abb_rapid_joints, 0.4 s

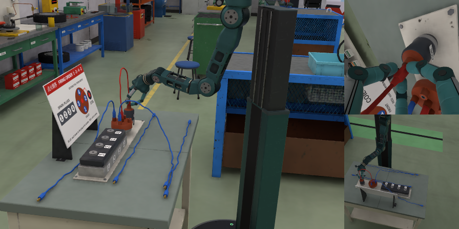R joints 41 11 90 -23 -37 -129, 487 -354 986, 51 -23 -83, -21 90 -38, 18, tips 0 -16 151, 15 9 152, -16 9 152. Torso joints 831. Base. Camera 798 1685 1659, -24 -91 -34, -97 25 3
MoveAbsJ [40.7,11.0,89.7,-22.6,-36.8,-129.4], vmax, fine, tool0;
g_MoveTo 18.1;
Set_thumb [0.0,-16.3,151.0];
Set_index [15.2,8.8,152.3];
Set_middle [-15.7,9.1,152.1];
Set_torso [830.9];
Set_base [0.0,0.0,0.0];

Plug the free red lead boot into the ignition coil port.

MoveAbsJ [41.1,10.1,93.7,-21.0,-39.9,-130.3], vmax, fine, tool0;
g_MoveTo 22.2;
Set_thumb [0.0,-17.2,151.0];
Set_index [18.3,10.3,152.1];
Set_middle [-16.6,10.0,151.1];
Set_base [0.1,0.0,0.0];
